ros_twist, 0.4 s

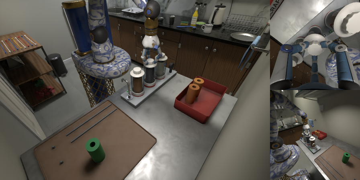R 411 80 202, 1 0 -100, -92 -39 -1, 35, tips 0 -26 145, 22 12 145, -23 12 145. Base. Camera 818 -453 582, -53 52 -67, 73 69 -4

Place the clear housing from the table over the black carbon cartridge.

twist: {linear: {x: 0.000, y: -0.001, z: 0.003}, angular: {x: 0.00, y: 0.00, z: 0.49}}
gripper: {position: 0.040}
thumb: {thumb_x: 0.000, thumb_y: -0.026, thumb_z: 0.008}
index: {index_x: 0.032, index_y: 0.013, index_z: 0.011}
middle: {middle_x: -0.030, middle_y: 0.016, middle_z: 0.011}
cmd_vel: {linear: {x: 0.000, y: 0.000}, angular: {z: 0.000}}
